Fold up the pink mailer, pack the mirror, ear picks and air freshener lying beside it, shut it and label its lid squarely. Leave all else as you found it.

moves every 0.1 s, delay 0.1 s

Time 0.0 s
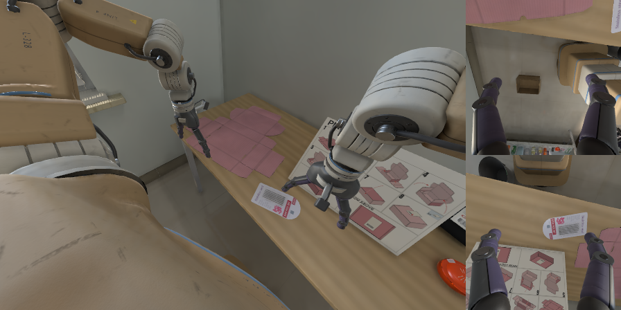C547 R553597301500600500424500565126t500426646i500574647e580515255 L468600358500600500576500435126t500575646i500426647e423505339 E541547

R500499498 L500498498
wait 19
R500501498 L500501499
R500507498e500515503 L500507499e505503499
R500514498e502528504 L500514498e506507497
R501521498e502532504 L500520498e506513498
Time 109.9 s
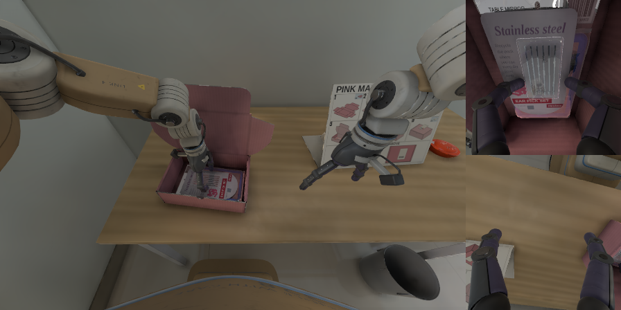C549 R566590310500600500402500482126t500426646i500573647e612502287 L482620330514599497512501599063t500540639i500460643e431522306 E500549

L499454498i500504498e498469489
L494456494500495500500i500509497
L486460487499487501500i500509497
L475471482498476502500
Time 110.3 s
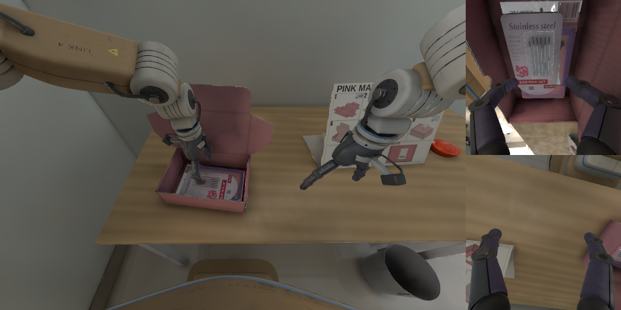C549 R566589309500600500402500482126t500426646i500573647e612502286 L481602329514599499509500600068t500540640i500455643e428509302 E500549

L465483480497464503500
L459490479497457504500
L457493479496455504500e468496488
L458494480496456504500e470496487
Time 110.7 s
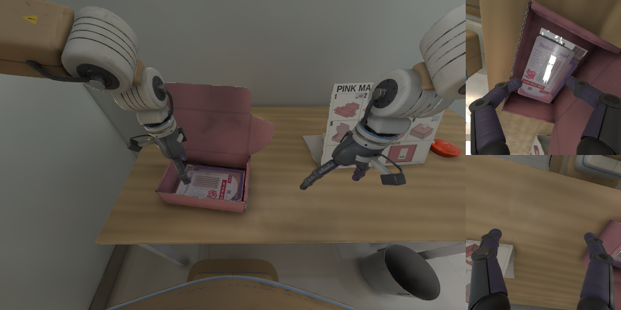C549 R566589309500600500402500482126t500426646i500573647e612502286 L468593321510599502460502592063t500540640i500460641e414504297 E500549

L457493479496455504500e471499486
L458493479497455504500e471499484
L458493479497455504500e473499482
L468495484497466503500
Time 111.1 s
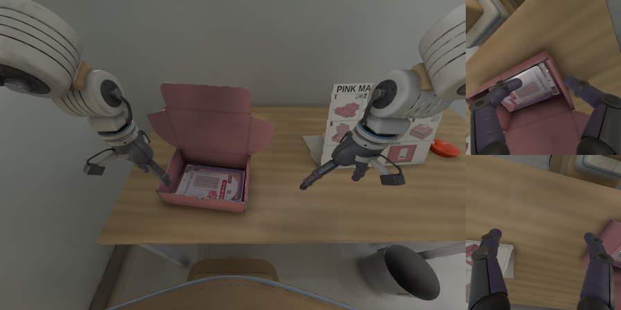C549 R566589310500600500402500482126t500426646i500573647e612502287 L447590311503600502408502538063t500540640i500460641e397503287 E500549

L485498492498484502500
hold
hold
hold
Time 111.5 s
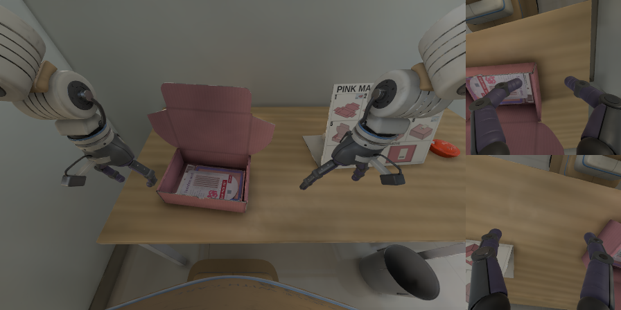C549 R566589310500600500402500482126t500426646i500573647e612502287 L441589308500600501401500516063t500540640i500460641e394503285 E500549

hold
hold
B500494501
B500484502
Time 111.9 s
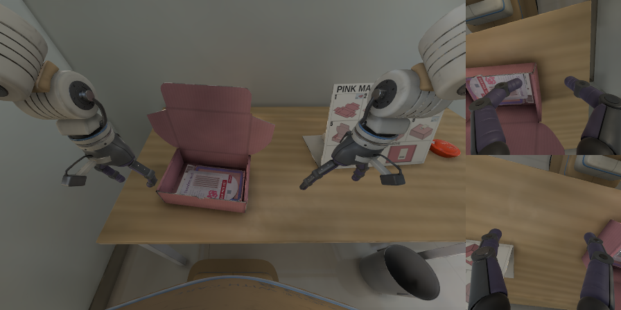C549 R567589310501600500402501482126t500426646i500573647e613502287 L441590308500600500401500517063t500540640i500460641e396503285 E500549

B500473503
R504500499500500501500 B500462504
B500452506
L502498499 B500445507
